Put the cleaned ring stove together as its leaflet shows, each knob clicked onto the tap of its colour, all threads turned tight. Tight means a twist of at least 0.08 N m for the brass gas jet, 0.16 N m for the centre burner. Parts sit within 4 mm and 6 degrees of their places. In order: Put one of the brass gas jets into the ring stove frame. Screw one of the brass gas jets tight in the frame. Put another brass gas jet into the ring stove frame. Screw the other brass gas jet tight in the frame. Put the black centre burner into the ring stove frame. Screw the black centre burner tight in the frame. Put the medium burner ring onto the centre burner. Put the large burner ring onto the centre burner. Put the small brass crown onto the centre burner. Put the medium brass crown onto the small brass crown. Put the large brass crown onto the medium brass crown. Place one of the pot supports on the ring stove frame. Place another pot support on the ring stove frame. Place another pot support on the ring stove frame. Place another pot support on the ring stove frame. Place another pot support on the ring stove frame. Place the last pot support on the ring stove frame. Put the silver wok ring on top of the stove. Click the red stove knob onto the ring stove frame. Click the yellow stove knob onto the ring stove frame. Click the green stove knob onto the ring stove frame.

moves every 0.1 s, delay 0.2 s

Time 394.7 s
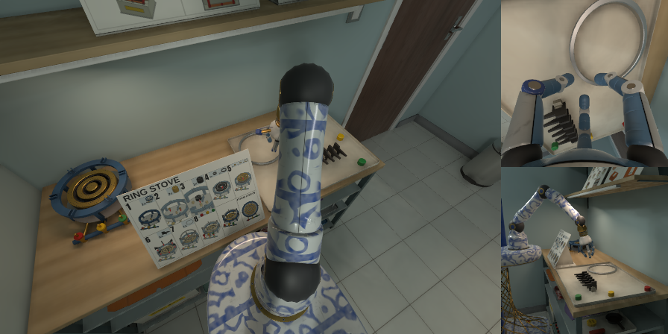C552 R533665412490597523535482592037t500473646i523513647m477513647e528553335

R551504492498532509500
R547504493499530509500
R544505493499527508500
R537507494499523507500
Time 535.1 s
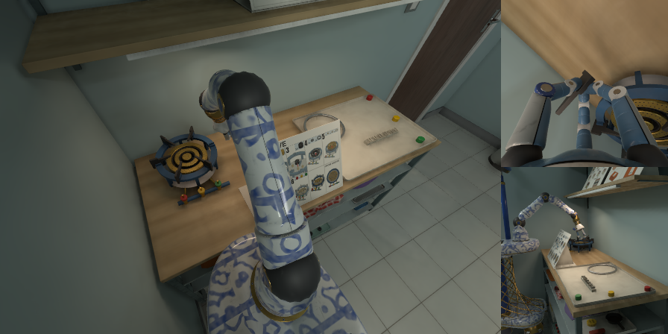C552 R476657421516591539429538441003t500487646i502506643m492504646e498557335

R481497497494469483500t502522486
R481497497493469483500t502522486
R481497497493468483500t502522486
R481498497492469483500t502522486
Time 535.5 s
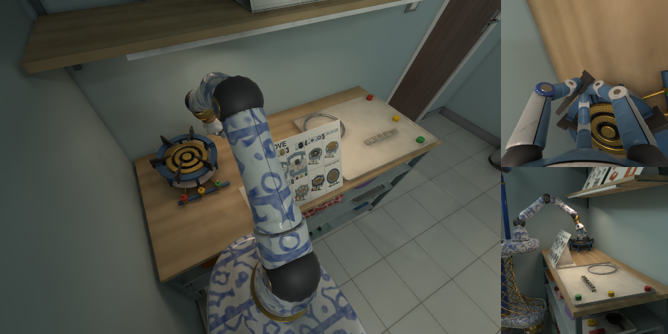C552 R469656420521590539472544415003t500487646i502506643m492504646e495560336

R481499498492469483500t502522486
R481500498492469483500t502522487
R482502497492470484500t502522487
R487506497494479488500t502522487
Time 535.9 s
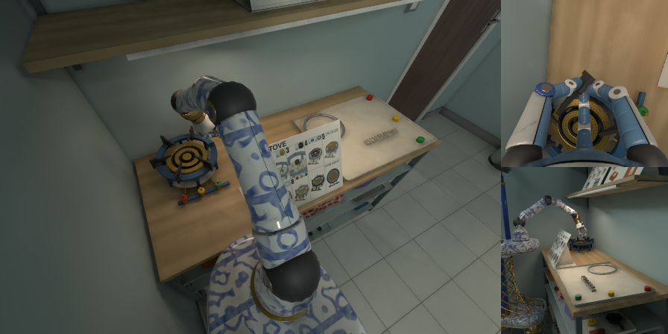C552 R461655419525588539523534409003t500487646i502506643m492504646e492564338

R493510498497489494500t502522486
R498507500499496498500t502522486
R500503500t502522486
Rt502522487
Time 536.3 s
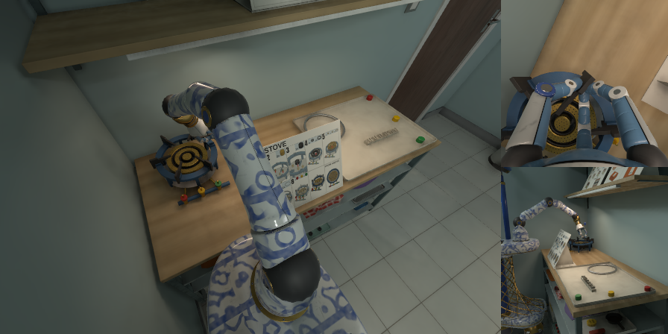C552 R457658418528588540545525414003t500487646i502506643m492504646e489568339

Rt502522487m515488490
Rt502522487
Rt502522487
Rt502522486
R501500500499497500500t502522486
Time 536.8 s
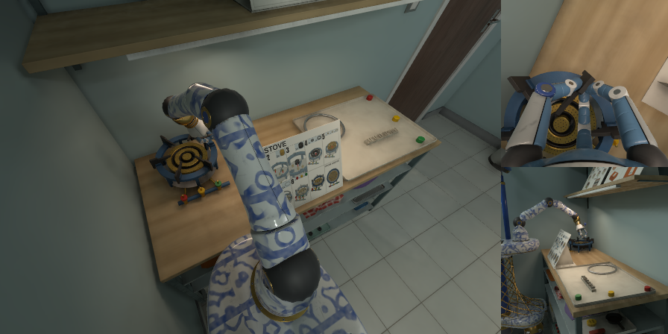C552 R457659418528588540545525414003t500488646i502507643m492504646e489568339

R501502500498493501500t502522486i487486487
R502503499497491501500t502522487
R502504499496491501500t502522487m515489490
R502504500497492501500t502522487
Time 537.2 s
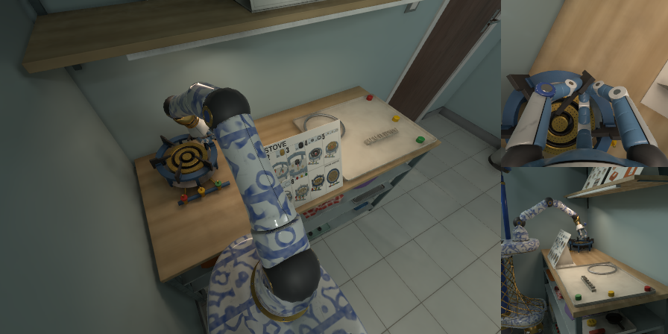C552 R458659418525588540550523417003t500488646i501507643m491504646e491567339

R502504500497492502500t502522487
R502503499497491502500t502521486
R502503500497492501500t502521486
R501503500498495501500t502522486i487485487
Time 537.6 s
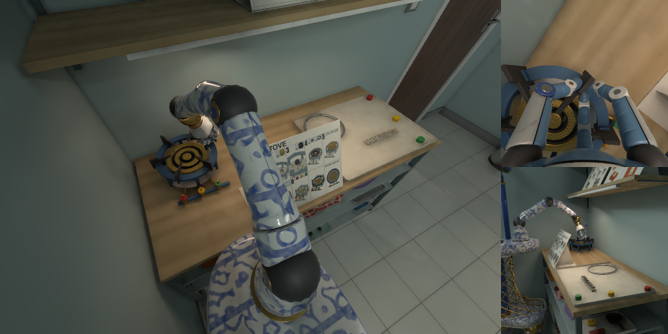C552 R458661418518591538560521422003t500488646i501507643m491504646e495566341

R500504500t502521487
R500503499t502521487
R500503500t502521487
R500502500t502521487m515490490
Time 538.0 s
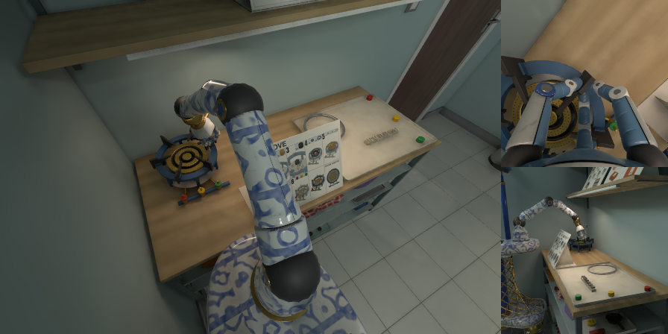C552 R458663418515592537564519426003t500488646i501506643m491504646e496567342

R501502500t502521487
R501503499t502521487
R500503500t502521487
R500499500t502521487
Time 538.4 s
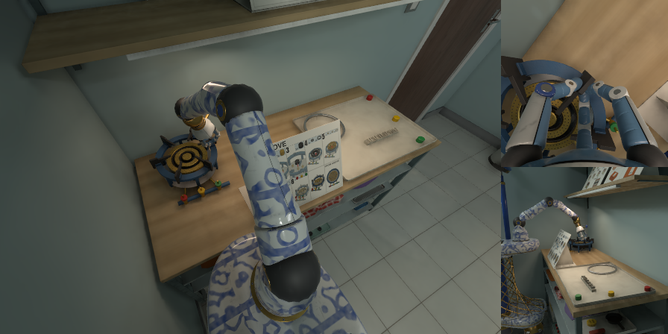C552 R458664418515592537564520426003t500488646i501507643m492504646e496567342

Rt502521487
Rt502521487i488484487
Rt502521487
Rt502521487m515490491
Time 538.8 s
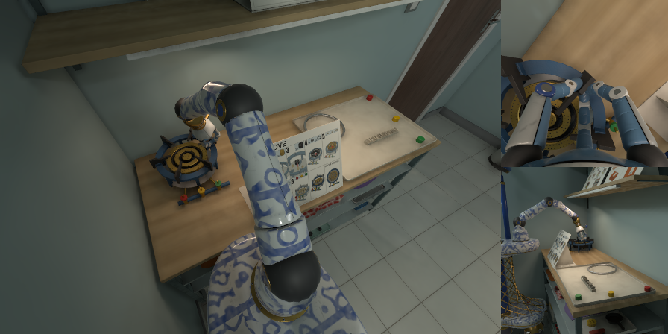C552 R458664418515592537564519426003t500488646i501507643m491504646e496567342

Rt502521487m515491491
Rt502521487
R501500498500499499500t502521487
R501500497t502521487
R502500497t502521487i488483486
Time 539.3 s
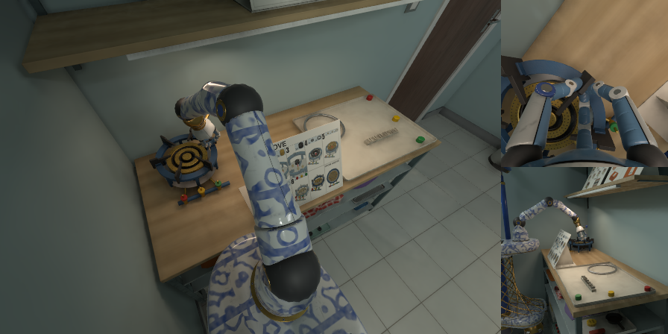C552 R459664418516592537565519426003t500488646i501507643m491505647e496567342

R501500498498500499500t502521487
R500500500495500498500t501520488i489485488m523487482
R499501502492500496500t501520488i489485489
R498502503490500495500
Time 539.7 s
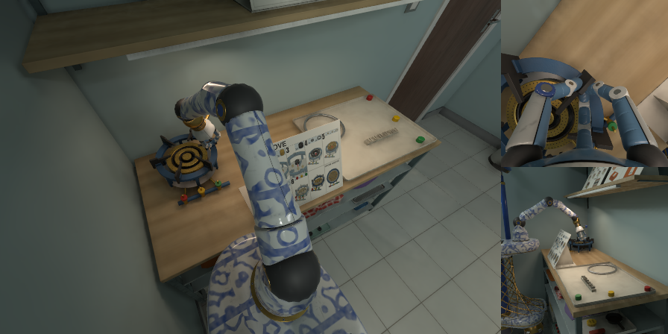C552 R459664417517592535565516426003t500488646i501507642m492504647e496568342

R497503504489500494500
R498503504489500494500t501520488i487487488m522488483
R498503504491500496500t501520488
R499503502t501520488
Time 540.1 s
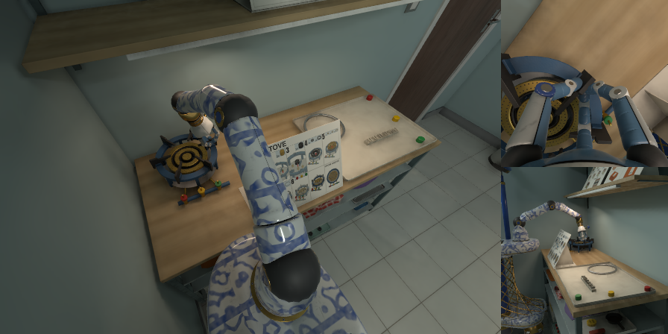C552 R458665418524595520566499425003t500488646i502507643m492504646e493578347

R499502501499500499500t501520488
R500501500t501520488
Rt501520488
Rt501520488
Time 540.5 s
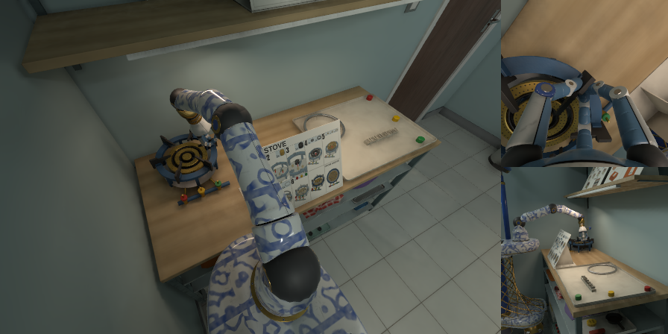C552 R458666419526595516566495425003t500488646i502507642m492504646e491583348

Rt501520488
Rt501520488
Rt501520488
Rt501511494i492492494m513493491
R500499500t500501500i499499500m501499500
Rt500499500i501500500m499500500
R500498500t500499500i501500500m499501500
Rt500499499i502500499m499501499
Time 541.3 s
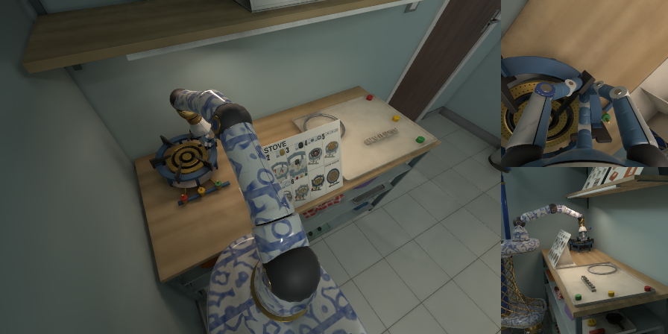C552 R458666419526595517566495425005t500486646i502508643m491505647e491583348

R500498500t500498499i503501500m499501499
R500496500t500492500i511503502m492505500
R500492500t500490500i515505503m491505500e504498501
R500487500t500494500i514503503e506497501
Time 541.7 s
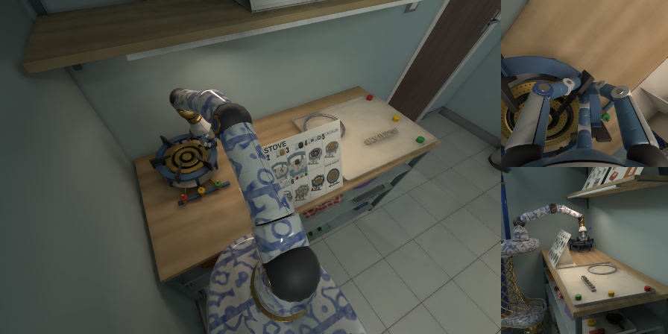C552 R458666419526595517566495425010t500484646i504509643m489506646e491583348

R500483500t500499500m496503500e506496500
R500484500i504500501e504496500
hold
R500497500
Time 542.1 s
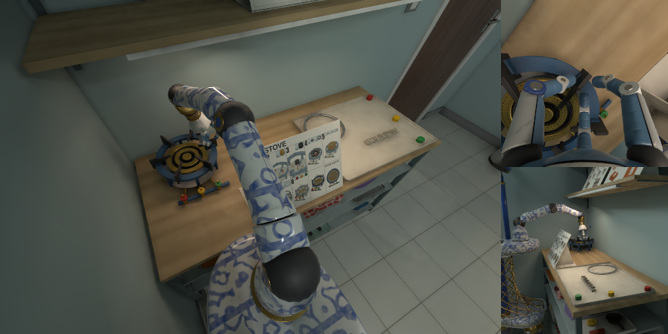C552 R458660419526595517566495425029t500477646i519512646m481511646e493581348

hold
hold
hold
R507495499501506502500t500494500i505502500m495503500
R515491497502514505500t500488500i510505500m490506500
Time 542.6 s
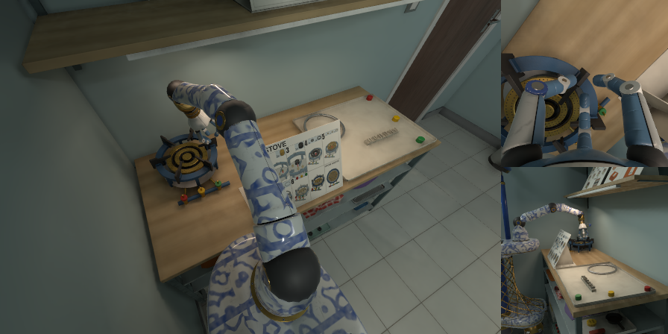C552 R458659419526595517566495425030t500477646i520512646m480512646e493581348

R524494496502522508500t500484500i514508500m486508500
R527501496502527510500t500482500i516509500m484509500
R528505496502529510500t500482500i517510500m483509500
R526504496501527509500t500482500i517510500m483509500
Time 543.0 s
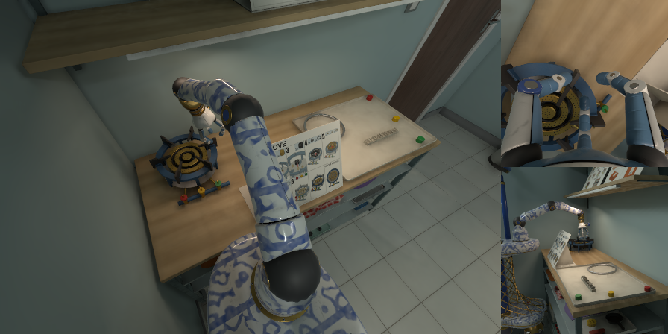C552 R465657418522597514547502412054t500464646i530517646m470518647e501574348

R521504496500522507500t500482500i517510500m483510500
R515503497500516505500t500482500i517510500m483510500
R508502499500508502500t500481500i517509500m483510500
R503500499500503501500t500481500i516509500m484509500
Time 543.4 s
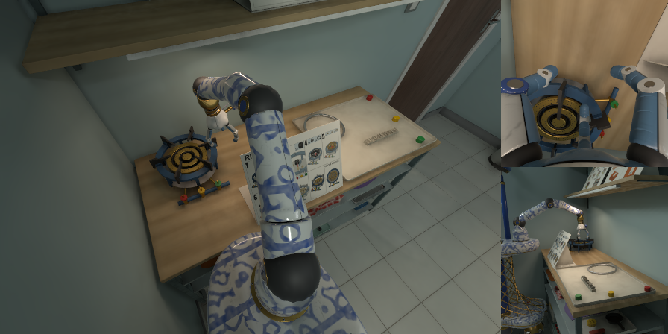C552 R474659416514599509513507401099t500442646i550529647m450528647e509570347

Rt500483499i516509498m484509498
Rt500488498i513507497m488507497
Rt500492498
Rt500495498
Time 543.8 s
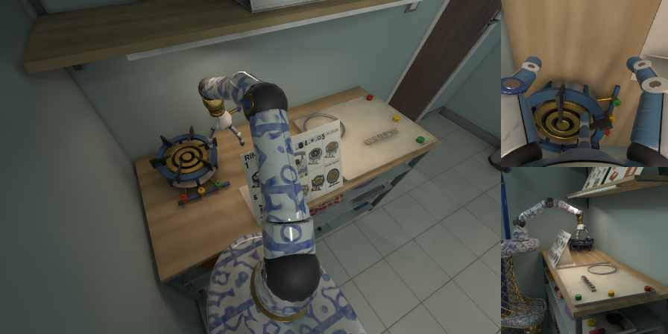C552 R475659416513599509508508401142t500419646i570540646m430540646e510569347

Ri501501499
Rt500500499
Rt500501500 B500497500
B500493500
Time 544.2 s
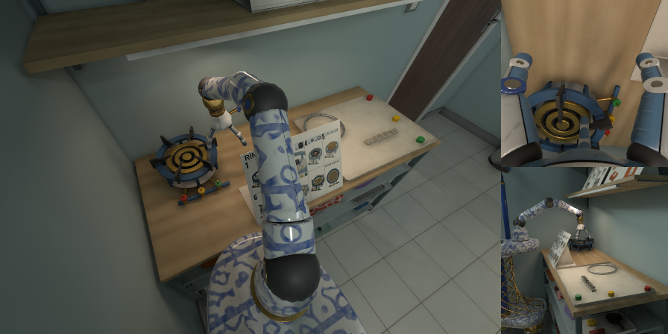C552 R475659416513599508508508401142t500412644i575543644m426543644e510569347

B499487500
B499481499
B499474499
R501500501 B499469500
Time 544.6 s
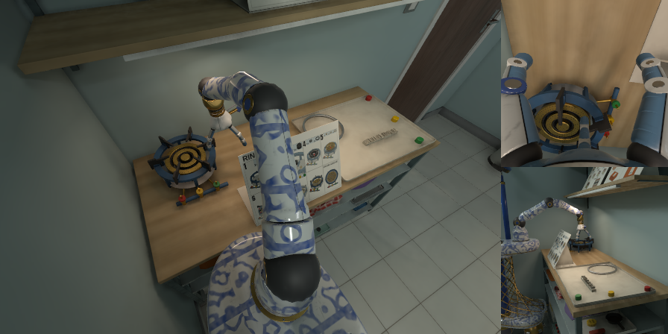C552 R476659416513599509508508401142t500413644i575543644m426543644e511569347

B499464500
B499459499
B498454499
B498450499
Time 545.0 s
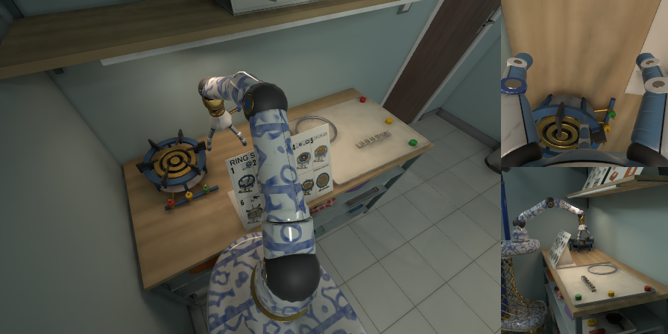C552 R476659416513599509508508401142t500413644i575543644m426543644e512569348

B498446499
B498444499
B497441499
B497438499
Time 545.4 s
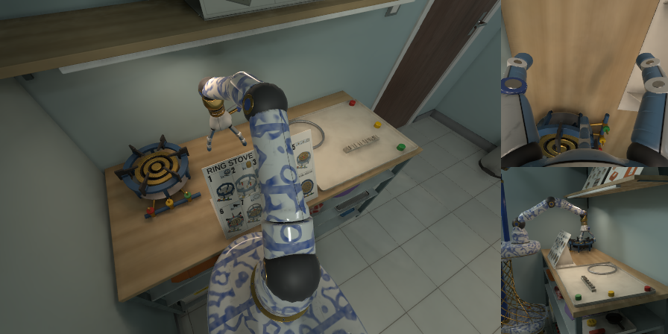C552 R475660416513599508508507401142t500413644i575543644m426543644e512569348

B498437499
B498437499
B498436499
B497437499
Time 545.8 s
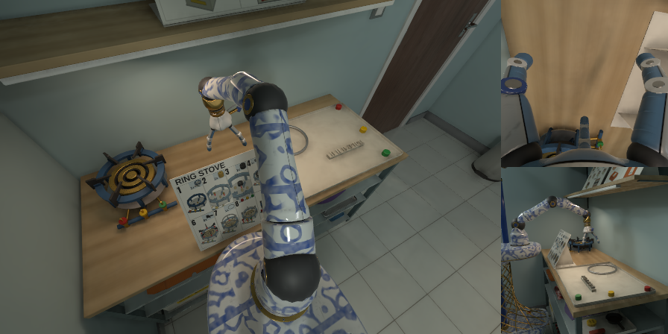C552 R476659416513599509508508401142t500413644i575543644m426543644e513569348

B497438499
B497439499
B498442499
B498444499
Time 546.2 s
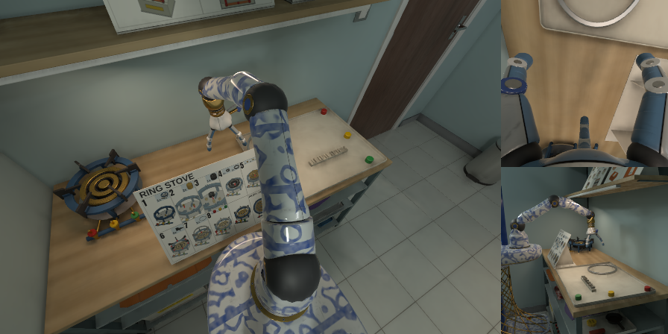C552 R475659416513599508508508401142t500413644i575543644m426543644e512569348

B498447499
B498451499
B498456499
B499460499
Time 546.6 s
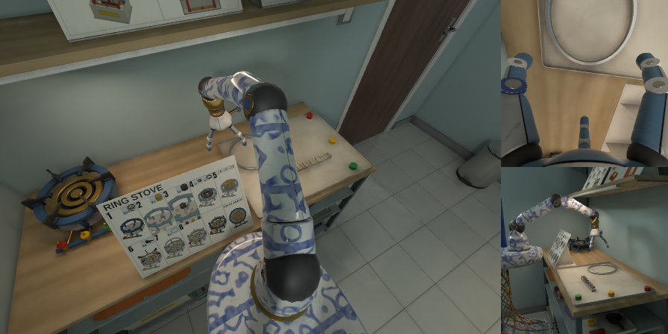C552 R475660416513599508508507401142t500413644i575543644m426543644e511569348

B499465499
B499470500
B499476500
B499482500
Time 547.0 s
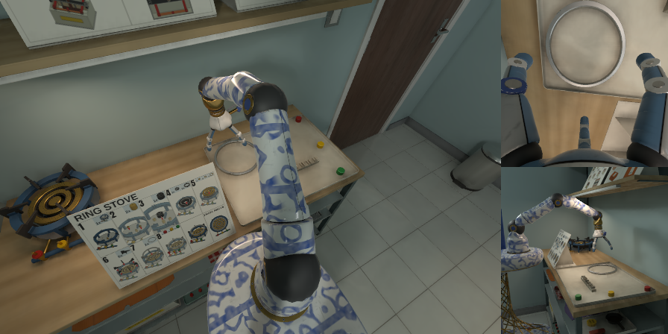C552 R475660416513599508508507401142t500413644i575543644m426543644e511569347

B499488500
B500494500
hold
hold
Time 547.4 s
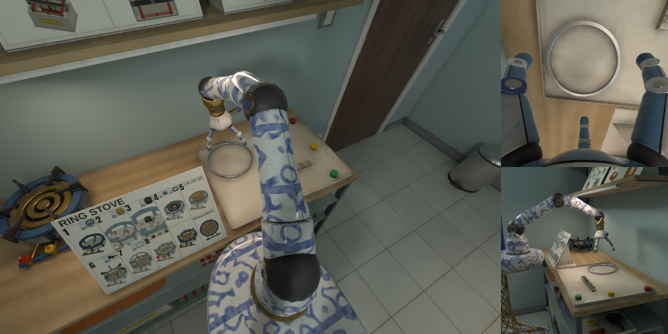C552 R475659416513599508508507401142t500413644i575543644m426543644e509569347

hold
hold
hold
R500512500499499502500
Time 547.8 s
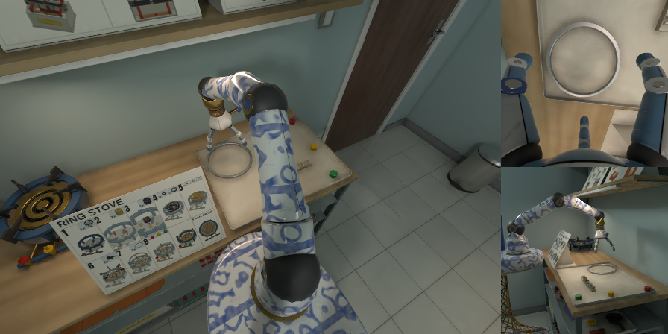C552 R475659416513599509508508401142t500413644i575543644m426543644e509569347

R500526500497497504500
R500537501496496506500
R499541500495496507500
R499539500496496507500
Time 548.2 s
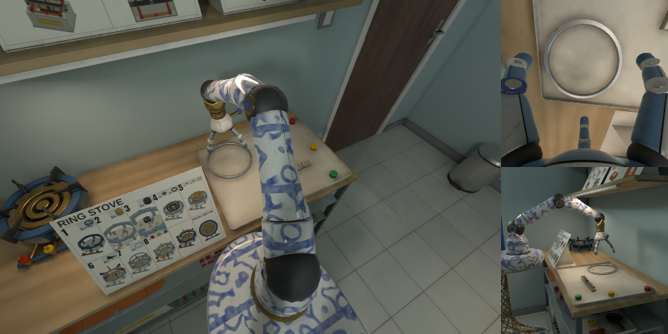C552 R475666416509599506510505401142t500413644i575543644m426543644e511574350

R500535500497497506500
R500526500498498504500
R500518500
R500509500
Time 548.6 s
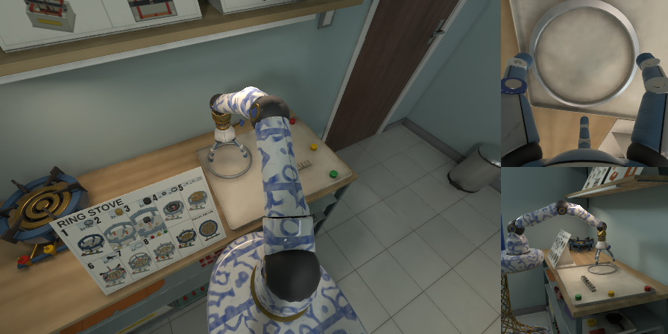C552 R475682416501600500515500401142t500413644i575543644m426543644e514584355

hold
hold
hold
hold
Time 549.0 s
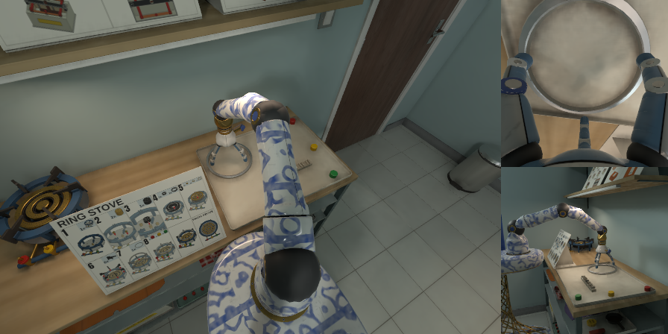C552 R475686416500600500516500401142t500413644i575543644m426543644e514585355

hold
R500502500
R500505500
R500506500
R501505501
R501505501
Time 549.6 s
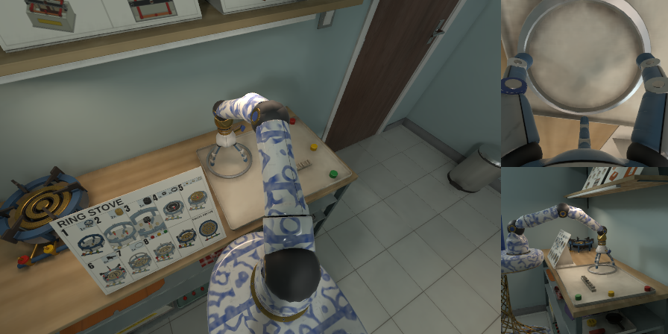C552 R475687416500600500516500401142t500413644i575543644m426543644e514586355

R501506501
R500506500
R501506500
R501506500
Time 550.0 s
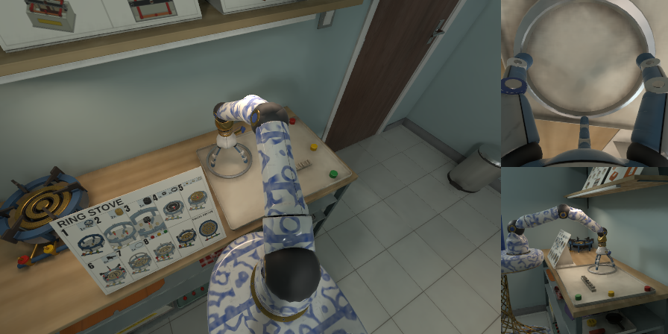C552 R475689416500600500516500401142t500413644i575543644m426543644e514588356

R501505500
R500505500
R500506500
R500506500
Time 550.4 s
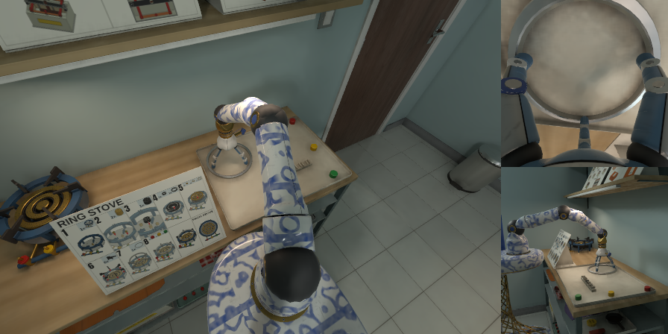C552 R475692416500600500516500401142t500413644i575543644m426543644e513590356

R500506500
R500505500
R500505500
R500500500
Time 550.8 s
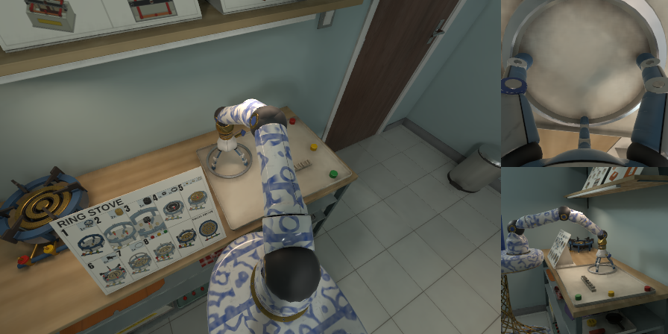C552 R475694416500600500516500401142t500413644i575543644m426543644e513591357

hold
R500500500
hold
hold
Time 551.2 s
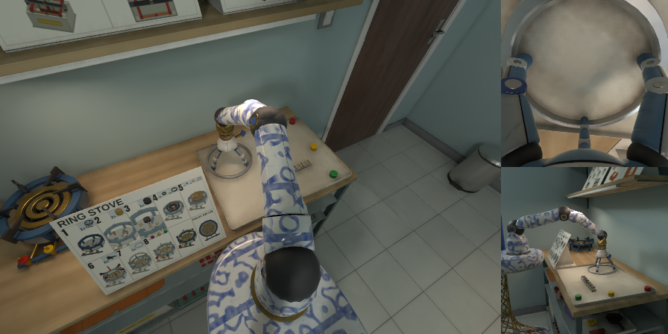C552 R475694417500600500516500401142t500413644i575544644m425543644e513591357

hold
Rt500498499i502501499m498501498
R500502500499500500500t500491495i506504496m492505494
R500503500498500499500t500484488i511506491m487507489
R500502500498500499500t500484487i510506492m489506492
R500502500498500500500t500486488i507504494m490506492
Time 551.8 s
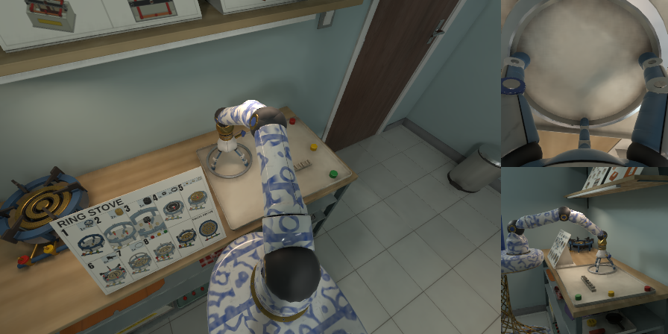C552 R475695416500600499516499401142t500407640i580546640m421545641e513592357

R500502501498500500500t500486489i508505494m489508492
Rt500485489i509506493m487509490
Rt500484489i511507492m486511489
Rt500483489i512508490m484512487
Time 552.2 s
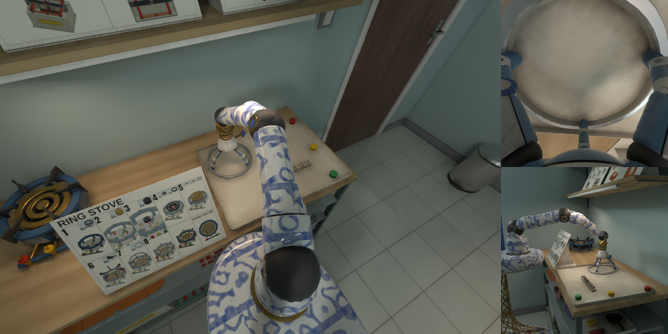C552 R476695417501600497516497401142t500405636i580545639m421543640e512594358

Ri514509489m483514485
Ri515510488m482515484
Rt500483488i516511487m480516482
Ri518512485m479517480
R500500500t500482488i519513484m478518479
R500499499i520513483m476519477
R500496499i521514481m475519475
R500494499i523514480m474520470
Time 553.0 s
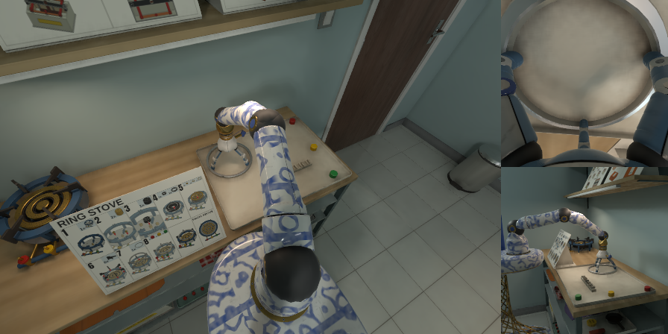C552 R475695417500600497516497401142t500406637i580547639m421544643e513593357

R500490499i524514479m473521467
R500486500i525514476m472520465
R500485500i526514472m474518467
R500487500t500478486i527514470m475516470
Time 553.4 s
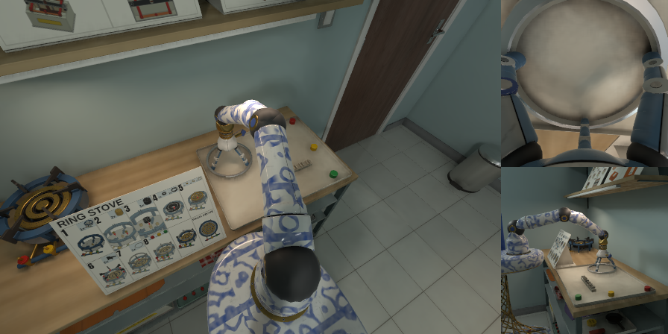C552 R476693416500600497516497401142t500408638i580548642m422547644e513592357

R500491500t500477485i528514467m477515471
Ri526513469m479513473
Rt500477484i523512471m481511474
Ri520512473m481511474
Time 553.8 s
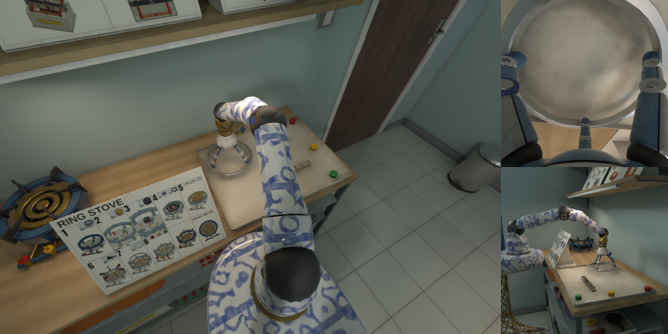C552 R476690416501600497516497401142t500408639i581547642m423547644e513590356

Rt500477483i518511475m480511474
Ri515510477m480511474
Ri516510476m480511474
Ri516511476m481512474
Ri517511475m481513474
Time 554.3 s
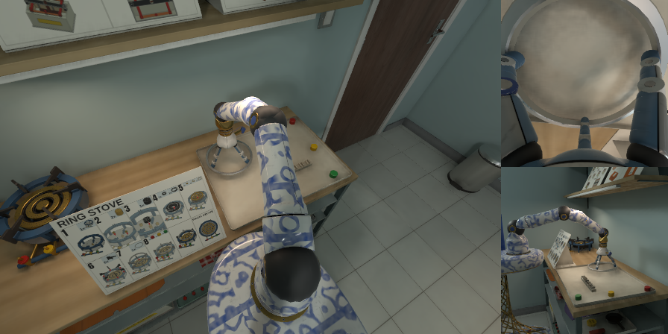C552 R475690416501600497516497401142t500406638i580545643m423544645e513590356

Ri517511475m481513474
Ri517511475m482513474
Ri517512475m482513474
Rt500480485i517512475m482514474
Ri517512475m482514474
Ri517512475m482514474
Ri516512475m482513474
Ri516512475m482513474
Ri517512475m482513474
Ri517511475m482513474
Ri517511475m482513474
Ri517511475m482513474
Ri517512475m482513474
Ri517512475m482513474
Ri517512475m482513474
R500496499i517512475m482513474
R496494499500502500500i517512475m482513474
R492491498500504500500i517512475m482513474
R487488497500505500500i517512475m482513474
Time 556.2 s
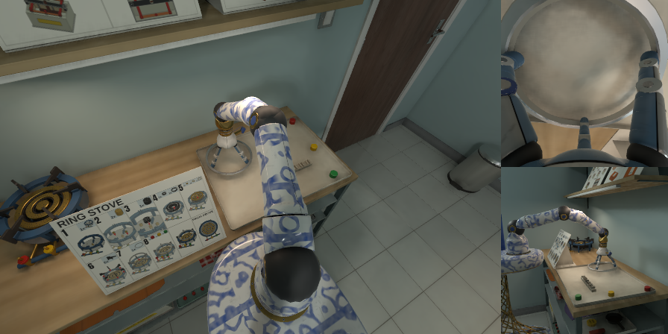C552 R475690416501600497516496401142t500406637i580546643m422545645e513590356

R484485495500506500500i517512475m482514474
R480482494500508500500i517512475m482514474
R477480493500509500500i517512475m482514474
R473478493500511500500i516512475m482513474
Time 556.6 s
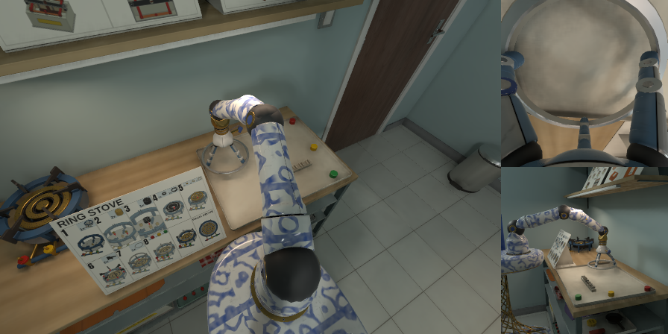C552 R470685415500600496507496400142t500406637i580546643m422545645e509587355

R470476493501512500500i516512475m482513474
R467474491500513500500i517512475m482514474
R465472491500514500500i517511475m482514474
R463470490500514500500i517511475m482514474
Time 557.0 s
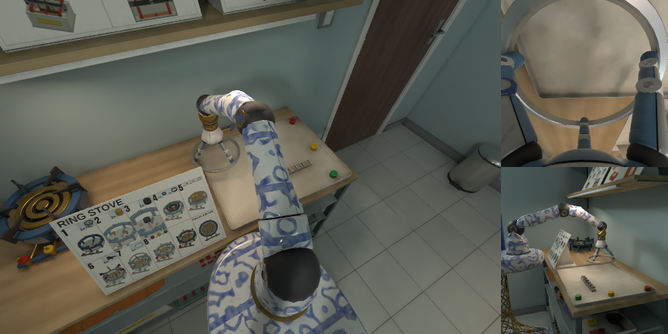C552 R458677412500600497490497401142t500406637i579546643m422545644e502584352

R463471491500514500500i517511475m482513474
R466473491500513500500i516512475m482513474
R469476492500512500500i516512475m482513474
R473479493500511501500i517512475m482514474
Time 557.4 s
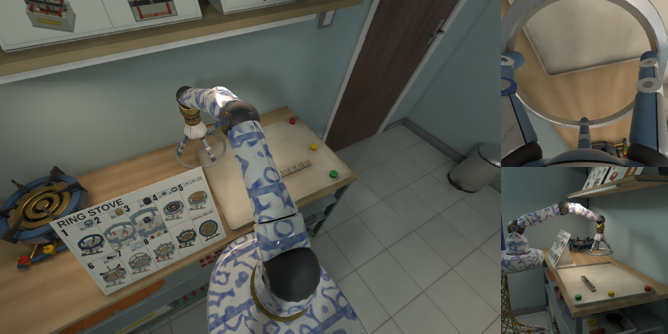C552 R443666408500600497469497405142t500406637i580546643m422545644e492582348

R476481494501509501500i517511475m482514474
R480483495501507500500i517511475m482513474
R483485495500506500500i517511475m482513474
R487488496500505500500i517511475m482514474
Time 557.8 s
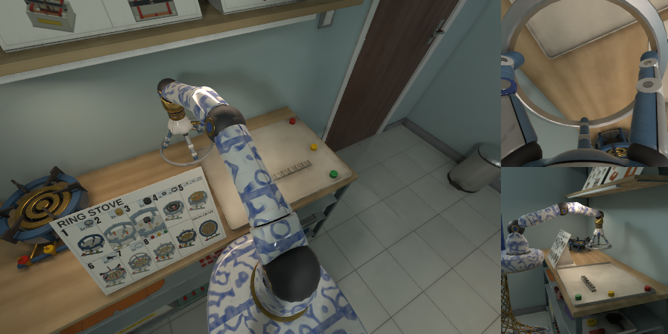C552 R432658405499600498455497411142t500407637i580546643m422545644e485584345

R490490498500504501500t500478485i517511475m482514474
R495493498i517511475m482514474
Ri517511475m482514474
Ri516512475m482514474
